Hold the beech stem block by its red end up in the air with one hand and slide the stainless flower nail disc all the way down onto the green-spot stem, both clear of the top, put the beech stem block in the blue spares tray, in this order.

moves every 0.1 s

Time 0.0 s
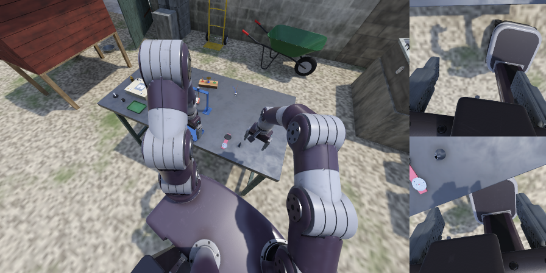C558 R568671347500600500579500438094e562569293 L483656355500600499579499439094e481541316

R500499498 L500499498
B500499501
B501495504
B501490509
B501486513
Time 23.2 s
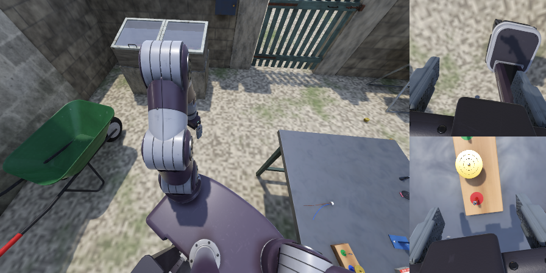C558 R664694194495595532599500514094e621592196 L483656355500600499579499439094e481541317

R506502489
R502500497
hold
hold
R498510504
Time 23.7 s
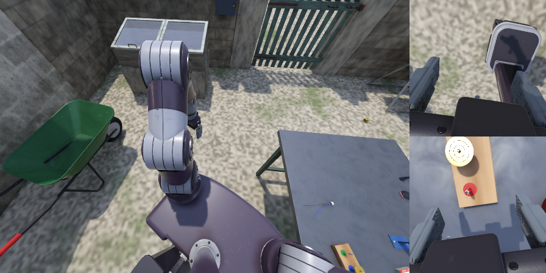C558 R666695191496595531599500513094e621594195 L483656355500600499579499439094e481541316

R496522508500501500500
R495531511500502500500
R496534512
R497532512500501500500
R498525510
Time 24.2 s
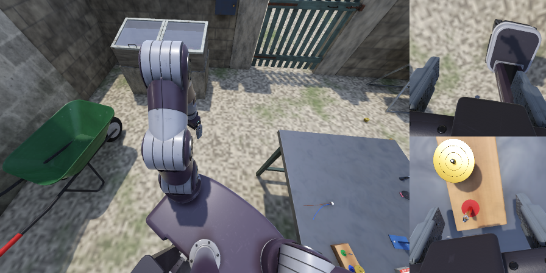C558 R664711197496595531599501511094e623606197 L483656355500600499579499439094e481541316

R498517506
R499509503
R498504502
hold
hold
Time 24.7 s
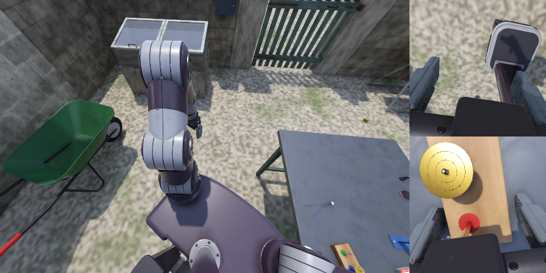C558 R664717199496595531599500511094e624610198 L483656355500600499579499439094e481541316

hold
hold
R499498500500500500460
R500497499500500499460
R500497499500500499460
R499500500500500500490
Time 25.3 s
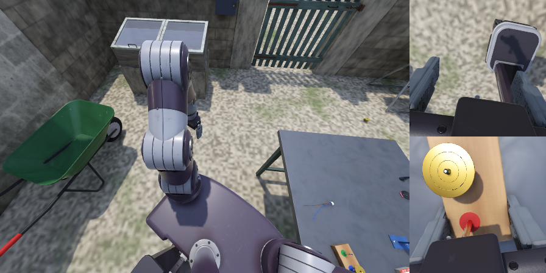C558 R664716198497595531599500511070e624609197 L483656355500600499579499439094e481541316

R499500500500500500490
R499500500500500500490
hold
hold
hold
R499491500
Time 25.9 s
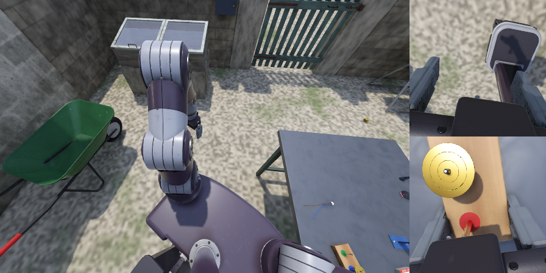C558 R664716198497595531599499511070e624609197 L483656355500600499579499439094e481541316

R498482501
R496470504
R491463510501499501500
R482465522501497501500
R473474534501496501500
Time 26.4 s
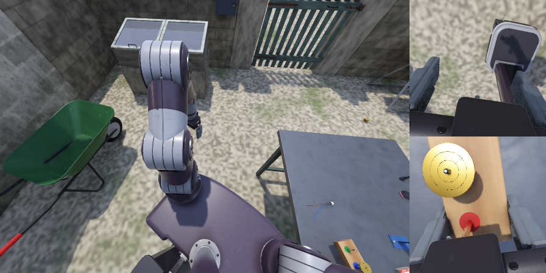C558 R659702205496595530599500513070e621594201 L483656355500600499579500439094e481541317

R467482541501495500500
R465487543501495501500
R464490543501495501500
R464490543501495501500
R464490543501495501500
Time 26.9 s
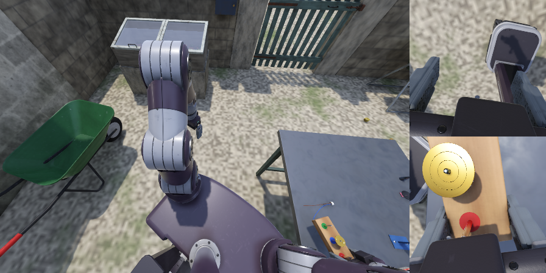C558 R641696228494595529598500522070e616580214 L483656355500600499579500439094e481541316

R465490543502495501500
R464491544502495501500
R465491543501495501500
R465491543501495501500
R465490542502494501500
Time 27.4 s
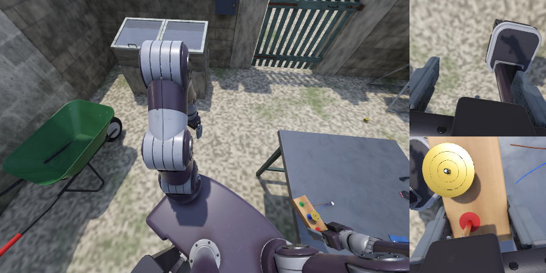C558 R624692251491595529595500530070e608572230 L483656355500600499579500439094e481541316

R465490543502494501500
R465491542501495500500
R465491542501495501500
R466491542502495501500e478493527
R469491538502495501500e480494524
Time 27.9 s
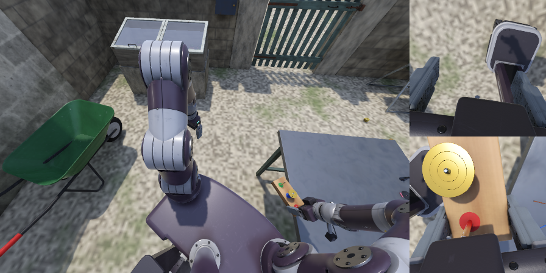C558 R606689274488595527592500539070e596568246 L483657355500600499579499439094e481541316

R473492533502496501500e482495520
R480494525502497501500e487497515
R486495517
R493496509
hold
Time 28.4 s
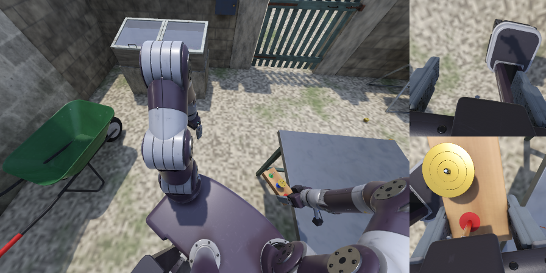C558 R598687284486595528591501542070e589567254 L483657355500600499579499439094e481541316

hold
hold
hold
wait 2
B502503498
B504506495
